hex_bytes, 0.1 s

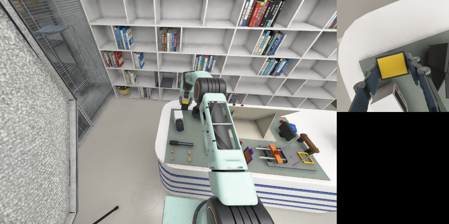R 134 673 757, 4 97 25, 98 1 -19, 54. Base. Camera 786, 0 72 70, 100 0 0

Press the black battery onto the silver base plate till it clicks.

81F82D6E87E17E78A0B04800800800
